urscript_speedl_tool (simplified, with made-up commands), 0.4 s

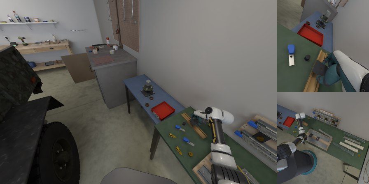R 443 650 412, 0 100 0, -30 0 95, 26, tips 15 18 124, 15 74 125, 6 44 66, -10 40 59, -21 40 54. Base. Camera 698, 0 64 77, 100 0 0

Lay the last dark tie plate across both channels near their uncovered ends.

speedl(in_tool([0.124, -0.039, -0.078, 0.00, -0.01, -0.61]), a=5)
rq_move(225)
set_thumb([0.000, 0.000, 0.000])
set_index([0.000, 0.000, 0.000])
set_middle([0.000, 0.000, -0.006])
set_ring([0.000, 0.001, -0.002])
set_little([-0.001, 0.003, -0.006])
set_base([0.000, 0.000, 0.000])
